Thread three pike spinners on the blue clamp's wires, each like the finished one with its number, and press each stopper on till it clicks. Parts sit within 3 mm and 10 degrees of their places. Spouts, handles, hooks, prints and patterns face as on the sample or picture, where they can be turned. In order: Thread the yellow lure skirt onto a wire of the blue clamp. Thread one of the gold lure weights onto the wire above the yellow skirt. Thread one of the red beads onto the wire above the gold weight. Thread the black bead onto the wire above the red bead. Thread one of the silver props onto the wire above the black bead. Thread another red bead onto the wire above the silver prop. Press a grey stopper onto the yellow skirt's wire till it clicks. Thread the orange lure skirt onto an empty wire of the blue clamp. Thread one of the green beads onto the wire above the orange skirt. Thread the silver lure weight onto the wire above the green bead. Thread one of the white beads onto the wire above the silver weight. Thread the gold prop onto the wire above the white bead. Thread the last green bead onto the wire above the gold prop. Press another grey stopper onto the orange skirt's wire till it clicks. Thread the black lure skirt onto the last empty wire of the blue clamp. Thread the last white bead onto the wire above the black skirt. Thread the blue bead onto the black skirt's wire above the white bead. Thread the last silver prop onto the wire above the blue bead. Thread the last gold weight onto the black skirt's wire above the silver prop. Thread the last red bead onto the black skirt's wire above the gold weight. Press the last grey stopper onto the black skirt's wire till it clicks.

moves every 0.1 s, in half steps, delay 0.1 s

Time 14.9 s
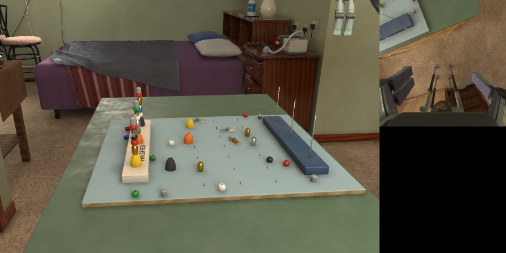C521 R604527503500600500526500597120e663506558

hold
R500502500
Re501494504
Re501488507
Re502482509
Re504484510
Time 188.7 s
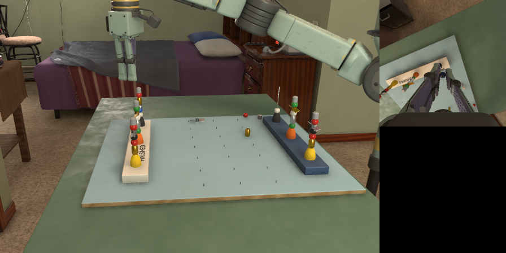C521 R464546465499600501528499596013e545513494

R610486505497488497500e569478583
R610490505497488497500
R607494505499488496500
R609496504500486497500
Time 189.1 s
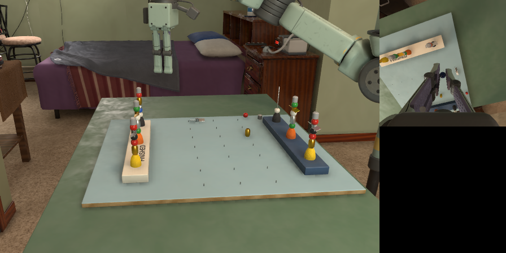C521 R486542466499600500519500598013e559508512

R609500504499486498500
R609502504497488497500
R610504505499488496500
R607506505500486497500e566504543
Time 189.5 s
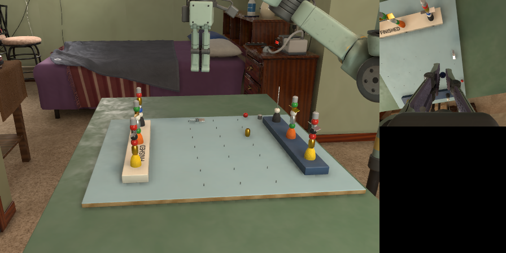C521 R509541467499600500510500600013e573508524

R612508504499486498500e571506542
R612510504499488498500
R607512505499488496500
R605516505499488496500
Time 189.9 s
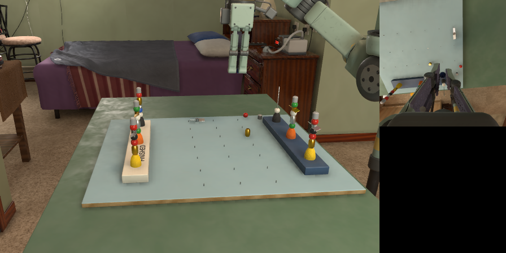C521 R531543467498600500500500600013e588509533

R595520503500488497500e555524529
R579520503499490498500e548520522
R554518501499494498500
R530516501499496498500
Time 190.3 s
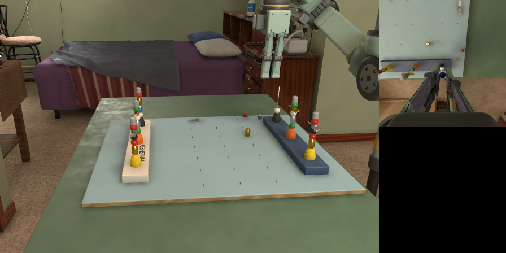C521 R551546468499600501492499600013e599514539

R514514498
R506510500
hold
R500502500
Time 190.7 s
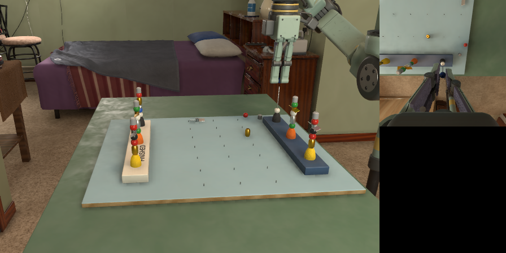C521 R555549468500600500490500600013e602516541

hold
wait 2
R500504500
R502506499
R502510499
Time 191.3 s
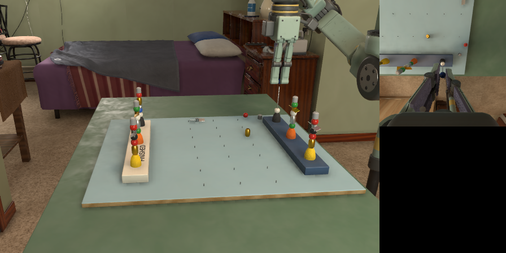C521 R555549468500600500490500600013e602516541

R501510502
R501510502
R500508500
R500506500
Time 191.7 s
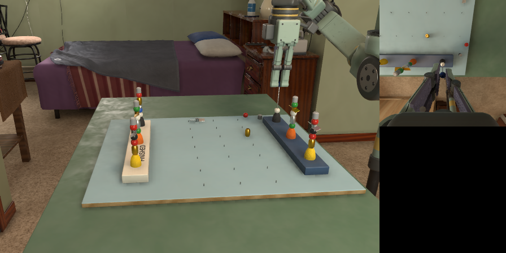C521 R555552468500600500490500600013e602518541

hold
hold
hold
R499516498
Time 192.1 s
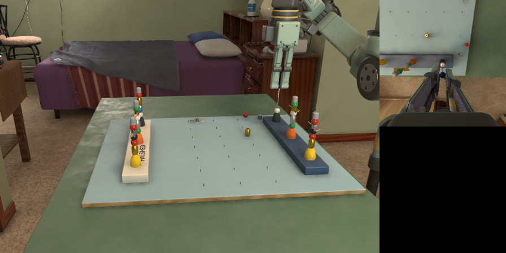C521 R555552468500600500490500600013e602518541

R500536500
R500552500e502520506
R500554500
R500542500
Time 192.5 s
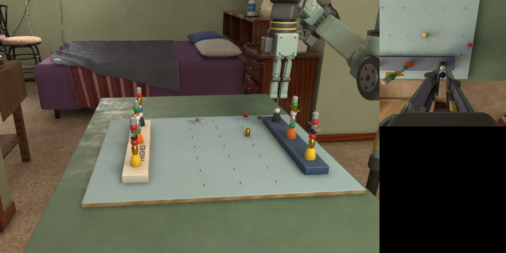C521 R555560468500600500490500600013e602521542

R500528500500500500500
R500516500
R500508500500500500511
hold
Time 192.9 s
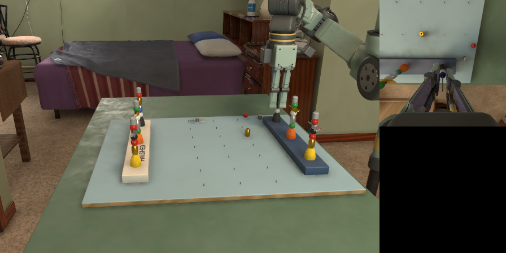C521 R555566468500600500490500600013e602524543

hold
hold
hold
hold
R500478500
